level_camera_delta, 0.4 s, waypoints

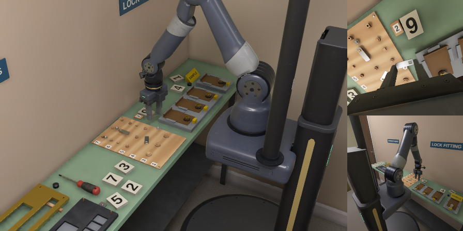R -56 953 1397, 1 100 0, 64 0 77, 45. Base. Camera 1008, 1 57 82, 100 -2 0

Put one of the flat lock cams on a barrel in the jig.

R563500510500420500490 B500500500
